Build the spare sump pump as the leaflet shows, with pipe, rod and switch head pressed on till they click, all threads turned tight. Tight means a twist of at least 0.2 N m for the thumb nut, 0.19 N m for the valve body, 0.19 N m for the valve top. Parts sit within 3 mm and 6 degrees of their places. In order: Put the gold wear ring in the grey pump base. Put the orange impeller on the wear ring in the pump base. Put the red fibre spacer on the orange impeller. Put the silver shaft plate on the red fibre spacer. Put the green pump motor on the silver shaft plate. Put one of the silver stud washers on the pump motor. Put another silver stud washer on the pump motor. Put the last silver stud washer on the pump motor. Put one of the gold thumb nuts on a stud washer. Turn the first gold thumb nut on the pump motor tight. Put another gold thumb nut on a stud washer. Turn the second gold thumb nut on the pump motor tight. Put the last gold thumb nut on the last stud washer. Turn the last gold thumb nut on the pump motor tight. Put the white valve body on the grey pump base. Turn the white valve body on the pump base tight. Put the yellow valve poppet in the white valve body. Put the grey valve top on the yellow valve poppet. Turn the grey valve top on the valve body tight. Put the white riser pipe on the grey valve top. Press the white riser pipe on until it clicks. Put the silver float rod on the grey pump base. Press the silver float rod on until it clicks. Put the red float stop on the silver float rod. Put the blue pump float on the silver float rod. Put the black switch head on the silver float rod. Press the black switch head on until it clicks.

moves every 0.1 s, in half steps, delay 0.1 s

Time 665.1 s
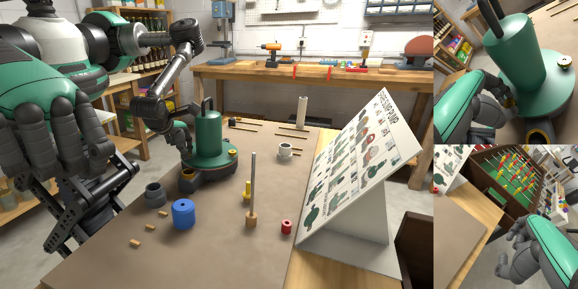C526 R465534302501600501594499465014t518526607i517568608m507543574r490541566l478539560e362513312 L477587414516598507488509401012t523468624i525438625m505443624r490459557l478459551e480510459

hold
Lt495484495i498509497m501505498r500499500
L504496501t501500500i500499500m501500500r501501501l500501501
Lt501501500i500499500m501499500
Lt500501500i500498500m500498500
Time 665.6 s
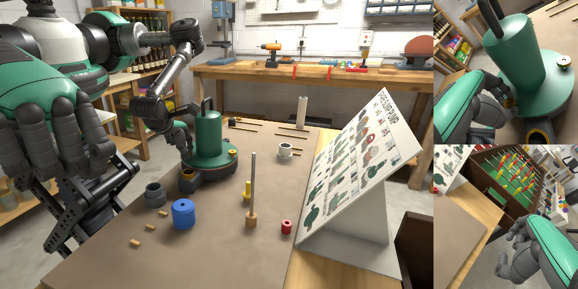C526 R465534302501600501594499465014t518526607i517568608m507543574r490541566l478539560e362513312 L477587414516598506488508401014t524469624i525437625m505443624r490459557l478459551e480510459

Lt499501500i500498500m500497500
Lt499502500i500497500m500496500
Lt496504500i500497500m501491501r500501502l501501502
Lt493503500i499498500m501490502r499499504l501502503
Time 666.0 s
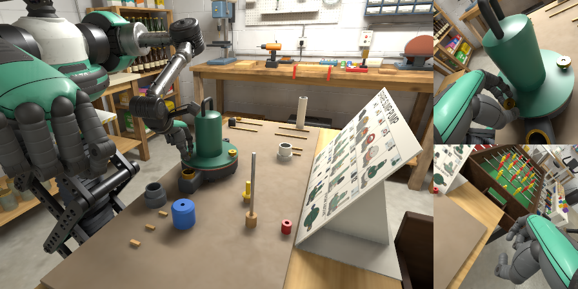C526 R465534302501600501594499465014t518526607i517568608m507543574r490541566l478539560e362513312 L478587414517598506488508401021t523472625i525434625m505438624r491460558l478460552e480510460

Lm502492501r499500505l501501505
Lt496500500m501498501r500501504
L498500498500486500500t498500500r500502503l500501503
L500500498500462500500r500500502l500500502
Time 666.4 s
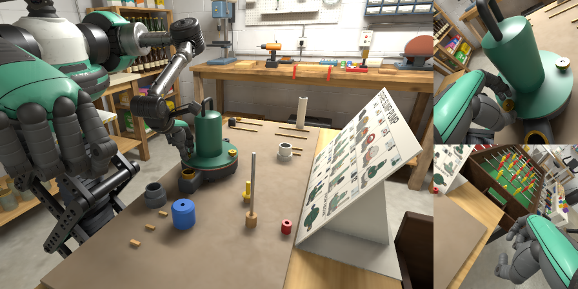C526 R465534302501600501594499465014t518526607i517568608m507543574r490541566l478539560e362513312 L478587414517598507492508401026t516474625i524433625m506432626r490461563l479461557e480510459

L500500500500444500500t499500500r500500502l500500502
L500500500500438500500
L502498500500452500500t499495500i500505500m500506500r500500502l500500501
L500500500498476500500r500499501
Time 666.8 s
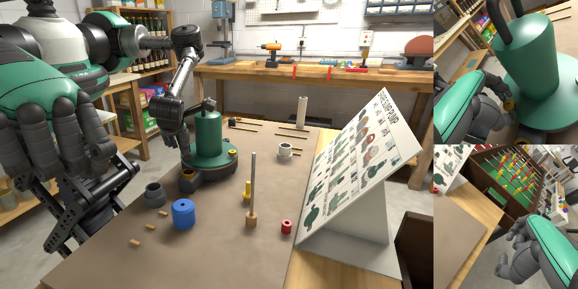C526 R465534302501600501594499465014t518526607i517568608m507543574r490541566l478539560e362513312 L478587414512598513532509406024t515473625i524434625m506433626r490461565l479461559e480515460

Lt500495500i500505500m500506500
L498500500t500500499i500505500m500506500
Lt500497499i499501500m500502499
Lt501485496i498506498m500506497r500500499l501499499
Lt502472490i498512495m499511494r500500497l501499498
Lt504465485i498516493m499515492l501499497
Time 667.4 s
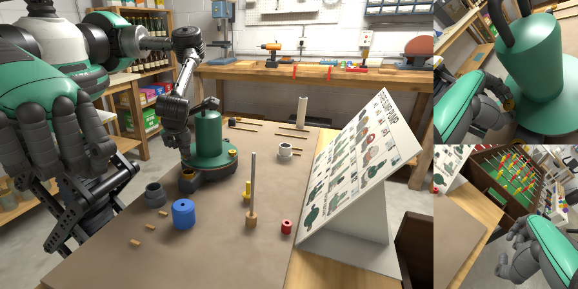C526 R465534302501600501594499465014t518526607i517568608m507543574r490541566l478539560e362513312 L478587414512598513534508406017t515471624i523438626m507439625r490460565l479461559e480515460

L500498500500510500500r500500497
L498498502500526500500t504467486i497516494m499515493r500500497l500500498e499486494
L498498502502538500500t504468486i496516494l500500498
L500498502502542500500r500500497l500500498
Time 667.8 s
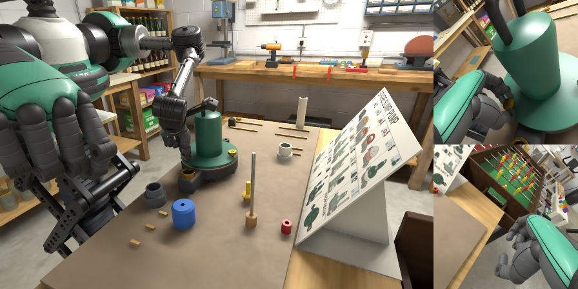C526 R465534302501600501594499465014t518526607i517568608m507543574r490541566l478539560e362513312 L478587414513599511526508404014t516469624i525439625m506440625r490460562l479460556e480514460

L501498504500542500500
L503498504500542500500t500469486r500500497l500499498
L504498501500532500500
Lt496468486m501511494r499499498l500499498
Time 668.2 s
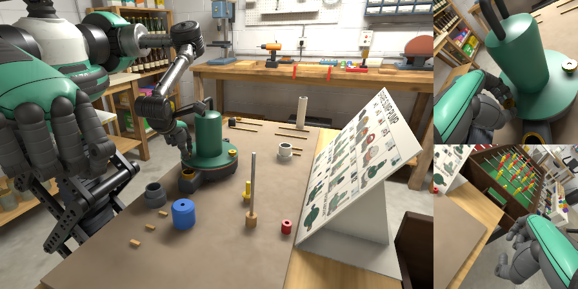C526 R465533302501600501594499465014t518526607i517568608m507543574r490541566l478539560e362514312 L477587414516598507491508401013t521468624i524439625m505442624r491460559l479460553e480511460

L506496501500504498500
hold
Lt493468486r500499499l500499499
Lt496483494i499509497m500506497
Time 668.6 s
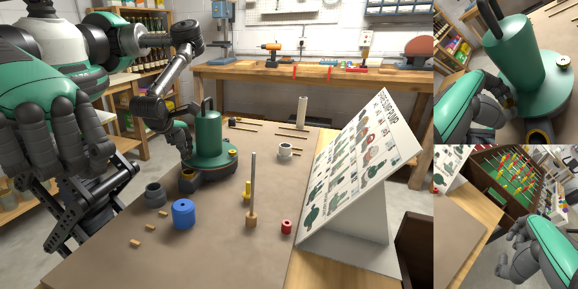C526 R465534302501600501594499465014t518526607i517568608m507543574r490541566l478539560e362514312 L477587414516598506487508401013t521468624i524438625m505442624r490459557l478458551e481511460

Lt501500500i500501500m500501500r500501500l500500501
Lt500501500i500499500m500499500r500501501l500501501
L506498499t500501500i500498500m500498500
Lt499501500i500498500m500497500
L506498499t499502500i500497500m500497500
Lt497506500i500494500m501492500r500500502l501501502
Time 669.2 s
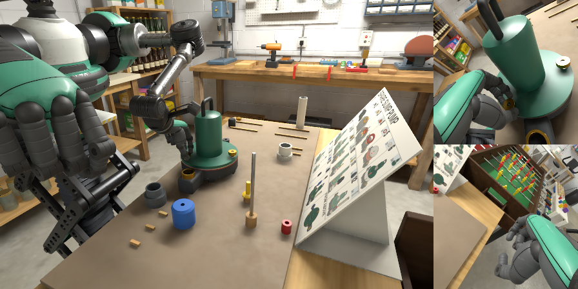C526 R465534302501600501594499465014t518526607i517568608m507543574r490541566l478539560e362514312 L478587414517598506487508401019t521471624i524436625m504438625r490459558l478459552e481511460

Lt496505500m501491500l501501504
Lt495503500m502492501r500499505
Li499499500m501498501r500500504
Ll500500502
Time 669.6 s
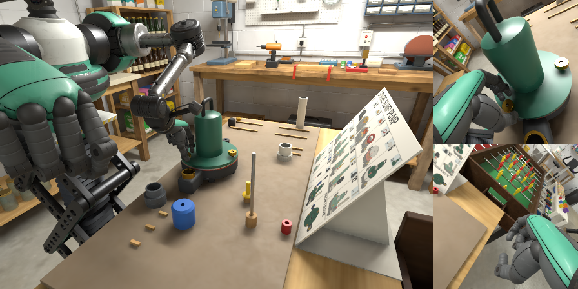C526 R465534302501600501594499465014t518526607i517568608m507543574r490541566l478539560e362514312 L478587414517598506488508401031t517476624i524431625m506430625r490459561l478460556e481511460

Lr500500502
Lt499499500r500500502l500500502
Lr500500502
Lr500500502
L498500500500482500500t500498500i500501500m500502500l501501501
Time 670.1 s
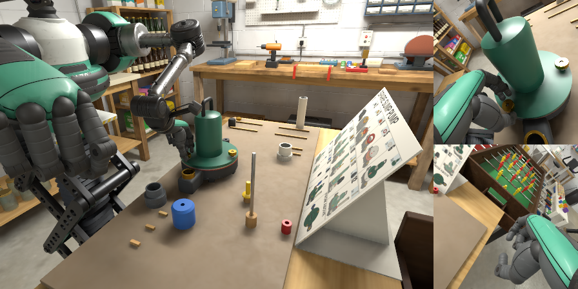C526 R465534302501600501594499465014t518526607i517568608m507543574r490541566l478539560e362514312 L478587414517598506488508401030t515475624i523431625m506431626r490459565l478460558e481511460

L496502501500450502500t501489498i500505499m500506498r500500499l501501500e497514492
L496502501500426502500t500497500i500501500m500502500r500500501l501501501
L498500498500420502500t500489497i500505499m500505498r500500499l500500499
L500500502500438502500t501483494i499507498m500507497r500500497l500500497
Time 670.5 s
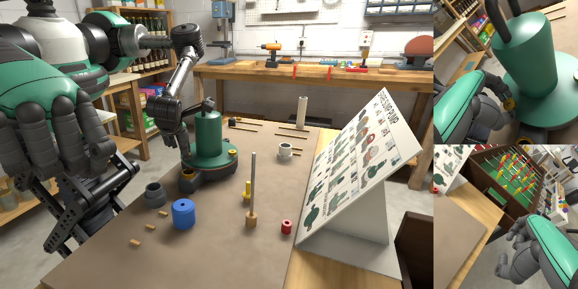C526 R465534302501600501594499465014t518526607i517568608m507543574r490541566l478539560e362513312 L477587414511599513534509406022t515471624i523433625m506435625r490460566l479461559e480515460

L500500502500470500500t503472489i499513496m499512495r500500497l501500497
Lt505471488i498512496m499511496r500500497l501499497
Lt506471488i498513496m500510496r500500497l501499498
L499498506500512500500t506471488i498513496m500510496l500500498
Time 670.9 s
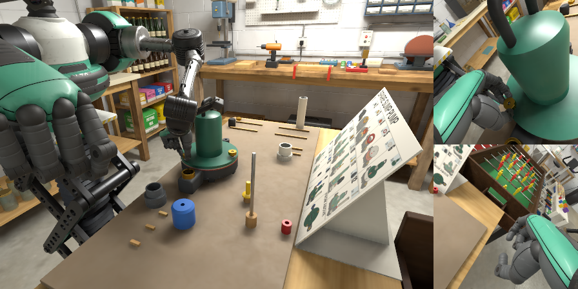C526 R465534302501600501594499465014t518526607i517568608m507543574r490541566l478539560e362513312 L477587414509599515546509412014t513468623i523437624m505440623r490460562l479460555e481517460

L499498506500534500500r500500497l500500498e499486496
L499500506500550500500l500500498
L501500506502554500500r500499497l500499498
L503498508502556500500
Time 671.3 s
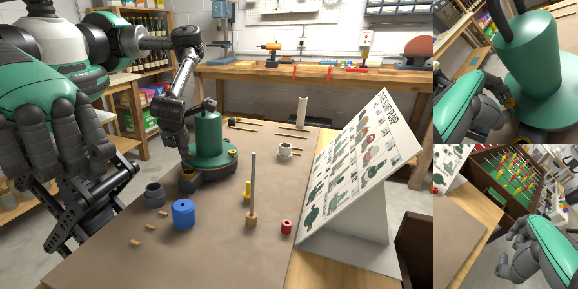C526 R465534302501600501594499465014t518526607i517568608m507543574r490541566l478539560e362513312 L477587414513599511518509402014t517468623i523436625m505442622r490459558l479460553e480514459

L505498507500556500500t500470487i498514495m500507497l500499499e500474500
L509498505500544500500t498470487i499515495m500505498r499499499l500499499e500476502
L509498505502524498500e500488500
Lt494470486i499516494l500499499e500498500
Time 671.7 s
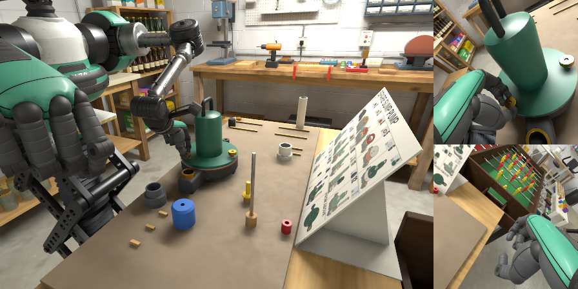C526 R465533302501600501594499465014t518526607i517568608m507543574r490541566l478539560e362513312 L477587414516599507489508401013t521468624i523435625m505444622r490458557l478459551e480511459

Lr500499499
Lt493470487
Lt496485495i499509498m501502499
Lt501500500i501500500m500501500r500501501
Lt500501500i501499500m500499500
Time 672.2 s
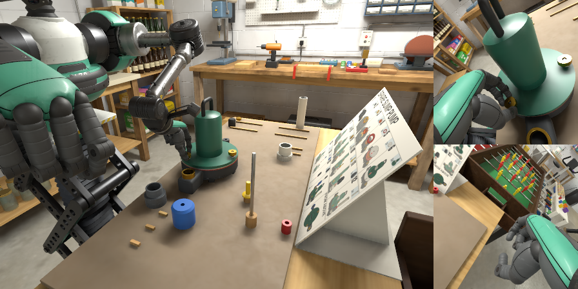C526 R465534302501600501594499465014t518526607i517568608m507543574r490541566l478539560e362513312 L477587414515599507488509401014t521468624i523435625m505444622r490458556l478458551e480511459

Lt500501500i500499500m500498500
Lt499501499i500498500m500497500
L506500501t500501499i500497500m500496500
Lt500502499i500497500m500495500
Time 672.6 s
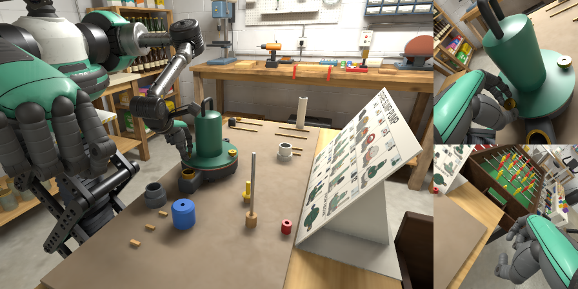C526 R465534302501600501594499465014t518526607i517568608m507543574r490541566l478539560e362513312 L477587414516598507488509401019t521472624i523434625m504442622r490459557l478458551e480511459

Lt500502500i500499500m500495501
Li500501500
Lt499502501i500501500m500497501r500500502l500501501
Lt497501501m501497502r500502503l501502505
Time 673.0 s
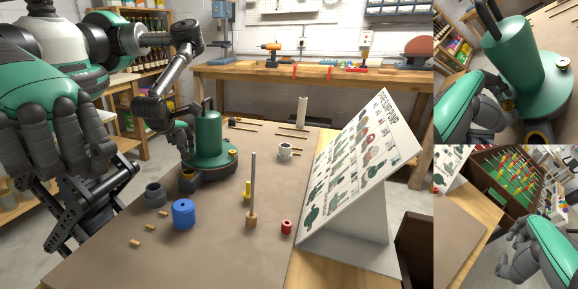C526 R465534302501600501594499465014t518526607i517568608m507543574r490541566l478539560e362513312 L478587414516598507488509401025t521474624i524432625m504436623r490459557l478458551e480511460

Lt496501501i500499501m502496502r500501506l500501503
Lt496501500r500501504l501501505
L500492500t497500500i500499500m501497501r500501503l500501504
L500478500t498500500r500500502e500480502
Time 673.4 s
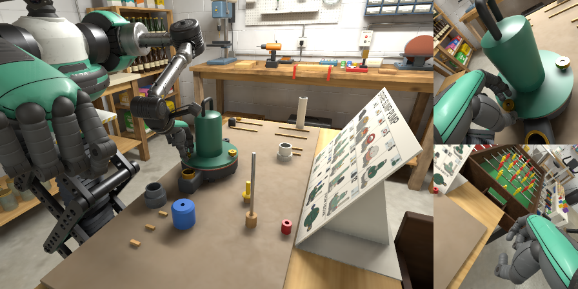C526 R465534302501600501594499465014t518526607i517568608m507543574r490541566l478539560e362513312 L478587414516598507487509401029t516476624i524431626m506432625r490460563l479460557e480510460

L498462500498496500500t499504500i500496500m500495501r500500502l500501502e501470504
L498452500500492502500t499504500l500500502e499464504
L494438503500482502500r500500502e494450503
L489424506500466502500e495450509
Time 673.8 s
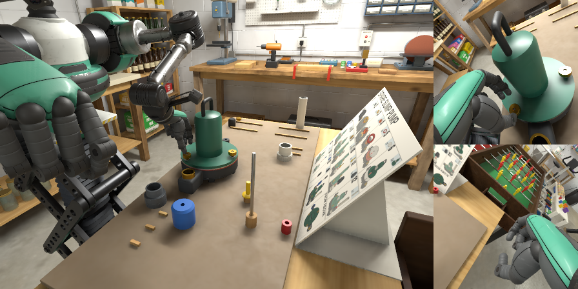C526 R465533302501600501594499465014t518526607i517568608m507543574r490541566l478539560e362513312 L477576414515599507494508401036t515479624i524428626m506428626r490460565l478461559e480502460

L484416513498450502500r500499501l501500500e501464518
Re500500500 L485414520498438502500e501458532
L491418532500432502500e494434539
L498432539500430502500e493436550
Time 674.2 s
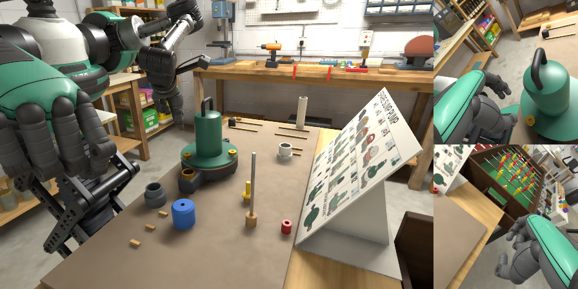C526 R465534302501600501594499465014t518526607i517568608m507543574r490541566l478539560e362513312 L474558419510599512536508407037t515479624i524427626m506427626r490460566l479461560e479490467

L509448545498430502500e504466568
L520464552498430502500e510486579
L529478558498430502500e509496590
L536488561498432502500
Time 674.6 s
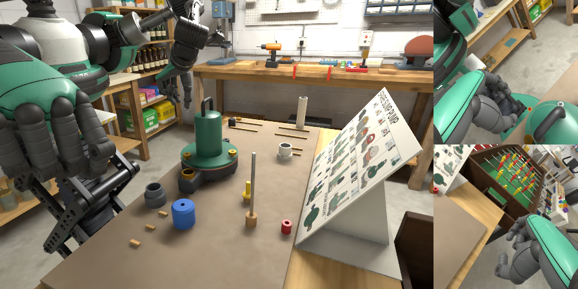C526 R465534302501600501594499465014t518526607i517568608m507543574r490541566l478539560e362513312 L477550430502599513578507438037t515479624i524427626m506427626r490460566l479461559e480485483

L542498564498432500500
L547506568498432500500
L549512569498432500500
L551518571498432500500
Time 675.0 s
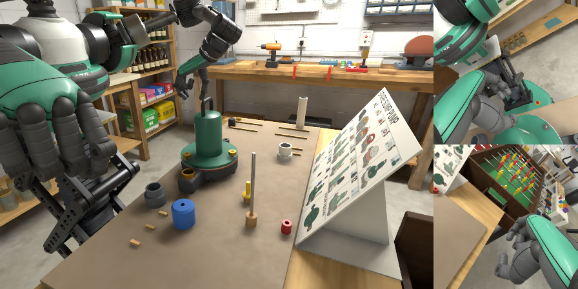C526 R465534302501600501594499465014t518526607i517568608m507543574r490541566l478539560e362513312 L486551444495599511599507484037t515479624i524427626m506427626r490460566l479461559e479490505

L553522571498432498500
L553526573498432498500
L553528573498432498500
L551530571500434498500e465550578
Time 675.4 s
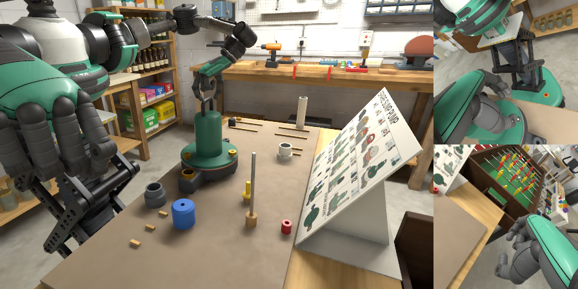C526 R465534302501600501594499465014t518526607i517568608m507543574r490541566l478539560e362513312 L498556460491599505593507536037t515479624i524427626m506427626r490460566l479461559e473498524

L551532571500434498500e460546571
L549534573500432498500
L547534572499432496500
L545532570501432496500
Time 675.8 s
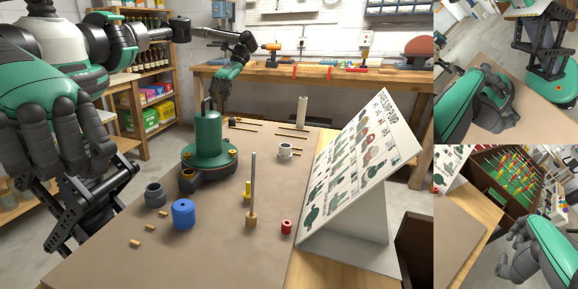C526 R465534302501600501594499465014t518526607i517568608m507543574r490541566l478539560e362513312 L508564476491600500563506577037t515479624i524427626m506427626r490460566l479461559e463507538

L543532570502432498500
L541532569500432498500
L538532567501432496500
L534532568501432496500
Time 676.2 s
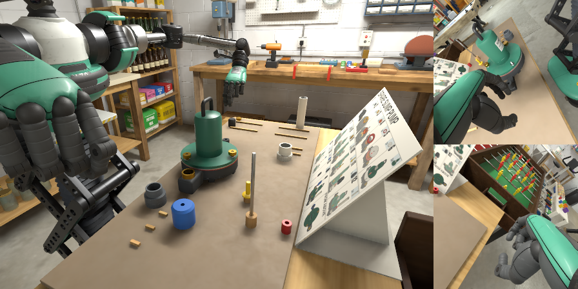C526 R465534302501600501594499465014t518526607i517568608m507543574r490541566l478539560e362513312 L517571492493600497516504599037t515479624i524427626m506427626r490460566l479461559e452512547

L532532566502432498500
L530532564502432498500e447526526
L526530563504434497500e447528524
L523528559504434497500
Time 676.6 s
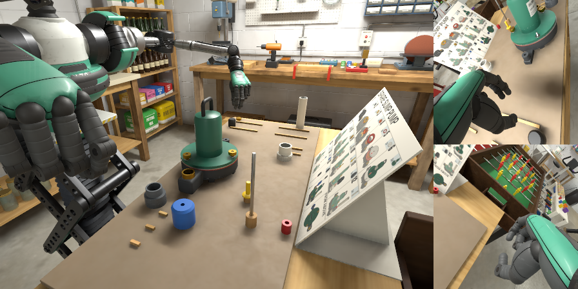C526 R465534302501600501594499465014t518526607i517568608m507543574r490541566l478539560e362513312 L523578506496600495465503594037t515479624i524427626m506427626r490460566l479461559e441518553

L521528558504432497500
L517528558504432497500
L515528556504432497500
L512528555504432499500e465506509
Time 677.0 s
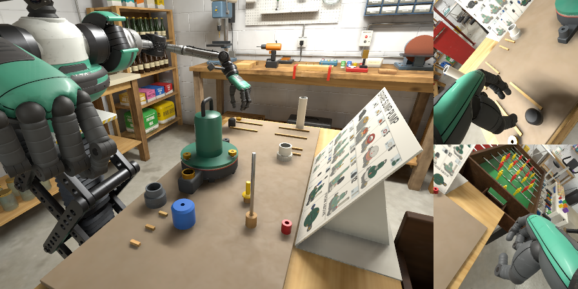C526 R465533302501600501594499465014t518526607i517568608m507543574r490541566l478539560e362513312 L527584519499600497423502564037t515479624i524427626m506427626r490460566l479461559e431520556

L508528553502432500500
L505528550502432500500
L503530544504434501500
L501532536504438501500
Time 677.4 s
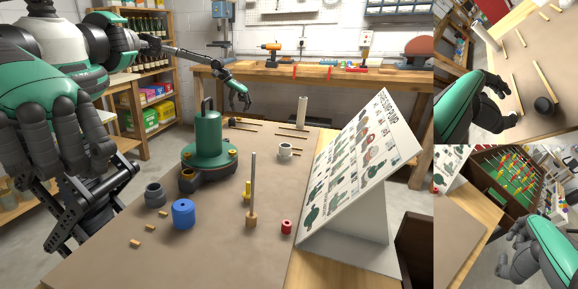C526 R465534302501600501594499465014t518526607i517568608m507543574r490541566l478539560e362513312 L528591531500600498402500519037t515479624i524427626m506427626r490460566l479461559e426519558

L500530526502452502500e500502500
L498526514502468502500e504508497
L499516506502482500500
hold
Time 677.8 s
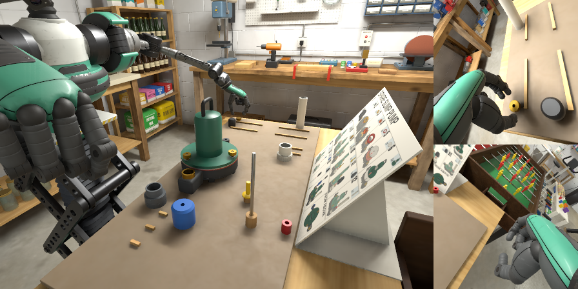C526 R465533302501600501594499465014t518526607i517568608m507543574r490541566l478539560e362514312 L528596535500600499400500493037t515479624i524427626m506427626r490460566l479461559e427520557

hold
hold
L500500500
L502506500
L502516502502500500500
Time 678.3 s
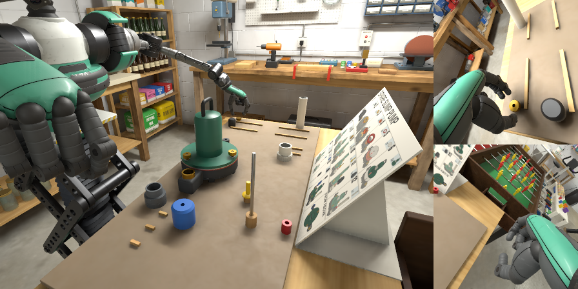C526 R465534302501600501594499465014t518526607i517568608m507543574r490541566l478539560e362513312 L528596535500600500400500492037t515479624i524427626m506427626r490460566l479461559e427520557

L502524502
L502528500
L500522500
hold
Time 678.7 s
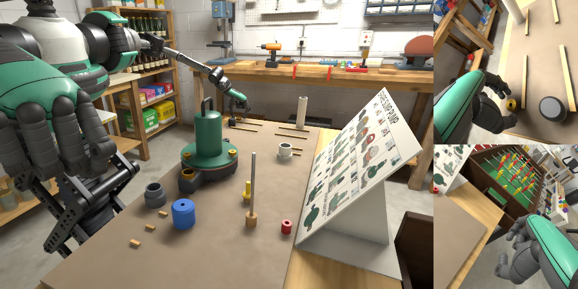C526 R465534302501600501594499465014t518526607i517568608m507543574r490541566l478539560e362513312 L529602535500600501400500492037t515479624i524427626m506427626r490460566l479461559e430520557

L500500500
Lt500497500i500504500m500504500
Lt500495500i500506500m500506500
Lt500495500i500506500
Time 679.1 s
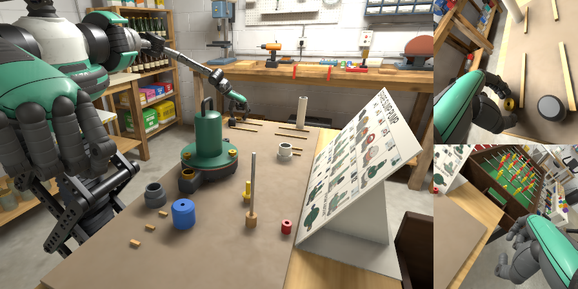C526 R465534302501600501594499465014t518526607i517568608m507543574r490541566l478539560e362513312 L529602535500600501400500492034t515478624i524429626m506429626r490460566l479461559e430520557

Lt500496500i500506500m500506500
Lt500496500i500506500m500506500
Lt500496500i500506500m500506500
Lt500496500i500506500m500506500
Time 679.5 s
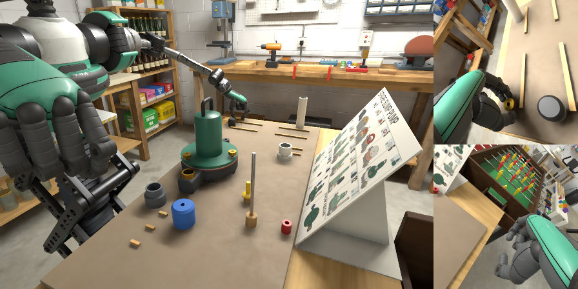C526 R465534302501600501594499465014t518526607i517568608m507543574r490541566l478539560e362513312 L529602535500600501400500492021t515473624i524437626m506437626r490460566l479461559e430520557

Lt500501500i500501500m500506500
Lt500498499i500503499m500502499
Lt501487497i499507498m500504497r500500499l500500499
Lt502479494i498510497m500506496r500500497l500500497
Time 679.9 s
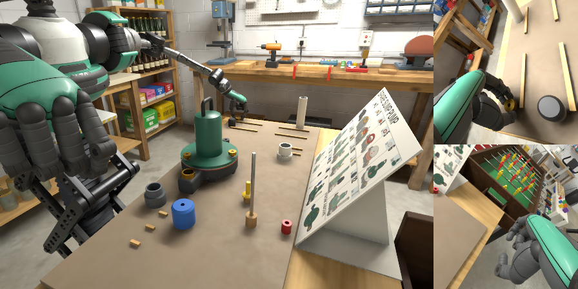C526 R465534302501600501594499465014t518526607i517568608m507543574r490541566l478539560e362513312 L529602535500600501400500492019t515474625i524439626m506441626r490460566l479461559e430520557

Lt502480494m500507497
Lt502481494i498511496m500508497r500500497
Li498512496r500500497l501499498
Ll501499498
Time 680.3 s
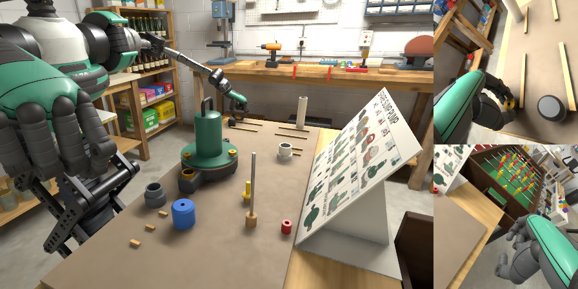C526 R465534302501600501594499465014t518526607i517568608m507543574r490541566l478539560e362513312 L529602535500600501400500492015t515471624i524439626m507441625r490460563l479461557e430520557

Lr500500497l501499498
Lr500500497l500500498
L500498500
L500488500r500499497l500500498
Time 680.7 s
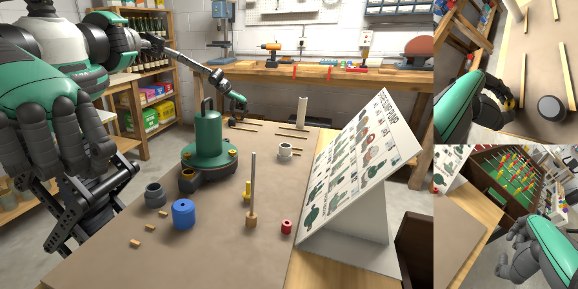C526 R465534302501600501594499465014t518526607i517568608m507543574r490541566l478539560e362513312 L529602535500600501400500492015t515471624i524439626m507441625r490460559l479460554e430520557

L499474496
L496456484
L491444467r499499499l500499499
L483450442
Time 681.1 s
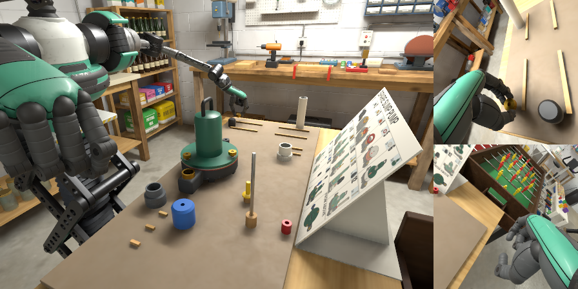C526 R465534302501600501594499465014t518526607i517568608m507543574r490541566l478539560e362513312 L528594532500600501400500491015t515471624i524439626m507441625r490459557l479459552e427520557

L476462419t502480494r499499499e498504500
L472478407t502478493i498513495m499509496r500498499l500499499e512504496
L472488405t503475491i498515494m499510495e521500495
L471494403t503474491m499511495e533496491
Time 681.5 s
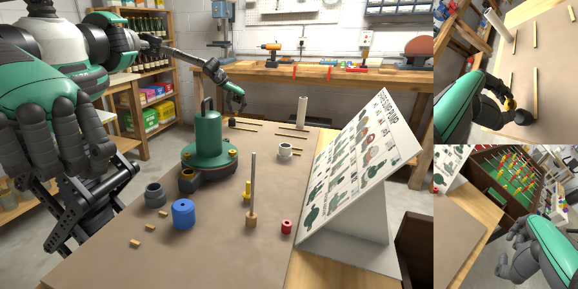C526 R465533302501600501594499465014t518526607i517568608m507543574r490541566l478539560e362513312 L523588512501600501400501491015t515471624i525440626m506441625r490457556l478458551e429520557

L469500403
L467502404i496514495
L466508406
L467508412
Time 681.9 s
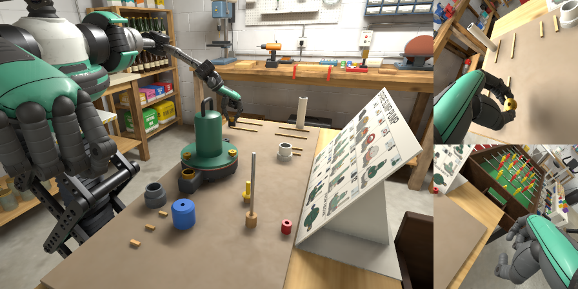C526 R465534302501600500594499465014t518526607i517568608m507543574r490541566l478539560e362513312 L516589491501600501400501491015t515471624i524440626m506442625r490457556l478458551e440518554

L466508422
L473506441
L480502465
L490500485t503478492i498514495m499508496
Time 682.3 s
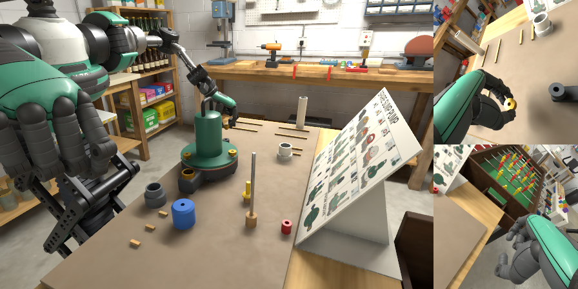C526 R465534302501600501594499465014t518526607i517568608m507543574r490541566l478539560e362513312 L511590478501600501400501491015t515470624i524439626m506442625r490457556l478458551e450516549

L497500496t502482494i498512496m499506497
hold
hold
hold
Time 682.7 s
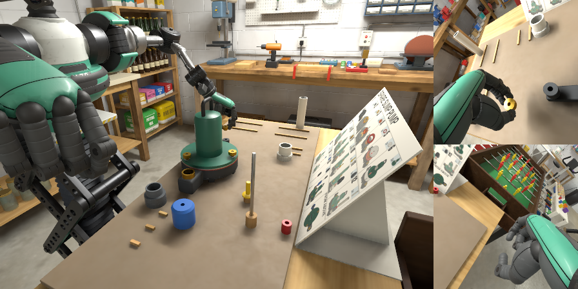C526 R465534302501600501594499465014t518526607i517568608m507543574r490541566l478539560e362513312 L511590477500600501400501491015t515471624i524439626m505442625r490457556l478458551e450515549

B498506500
B493516500
B489527500
B486534500
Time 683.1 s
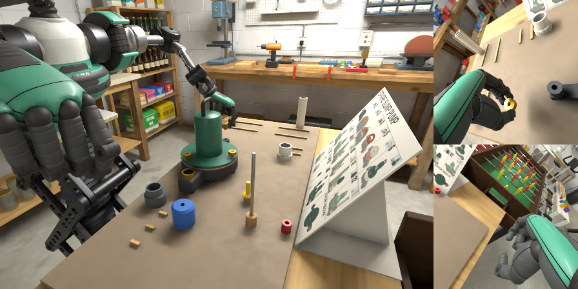C526 R466534307501600501594500465014t518526607i517568608m507543574r490541566l478539560e362513319 L511590483500600501400501491015t515471624i524439626m505442625r490457556l478458551e450515555

B485538500
B485537500
B487531500
B491522500
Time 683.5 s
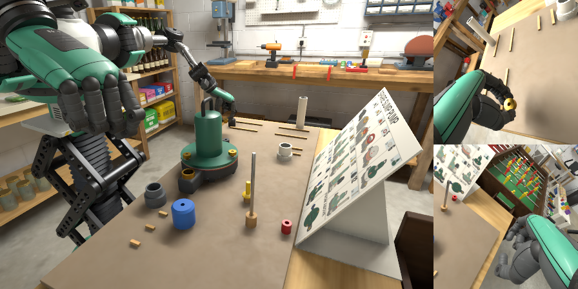C526 R467533326501600500594499465014t518526607i517568608m507543574r490541566l478539560e363513336 L512591502500600500400500491015t515471624i524439626m505442625r490457556l478458551e451515572

B495511500
hold
hold
hold
